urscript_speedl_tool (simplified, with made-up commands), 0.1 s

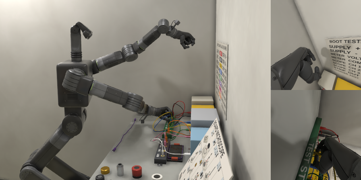R 223 555 1568, 76 46 -46, 55 -9 83, 0, tips 14 36 105, 19 57 106, 6 45 62, -10 43 56, -22 42 50. L 346 80 1577, 43 90 -12, -78 30 -55, 12, tips 17 -28 106, 17 -67 108, 6 -43 74, -10 -40 66, -22 -39 59. Base. Camera 1339, -1 21 98, 100 5 0

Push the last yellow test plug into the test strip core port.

right: speedl(in_tool([0.000, 0.000, 0.000, 0.00, 0.00, 0.00]), a=5)
right: rq_move(248)
right: set_thumb([0.003, -0.011, 0.020])
right: set_index([0.000, 0.000, 0.000])
right: set_middle([0.000, 0.000, 0.000])
right: set_ring([0.000, 0.000, 0.000])
right: set_little([0.000, 0.000, 0.000])
left: speedl(in_tool([0.000, 0.000, 0.000, 0.00, 0.00, 0.00]), a=5)
left: rq_move(223)
left: set_thumb([0.000, 0.000, 0.000])
left: set_index([0.000, 0.000, 0.000])
left: set_middle([0.000, 0.000, 0.000])
left: set_ring([0.000, 0.000, 0.000])
left: set_little([0.000, 0.000, 0.000])
set_base([0.000, 0.000, 0.00])
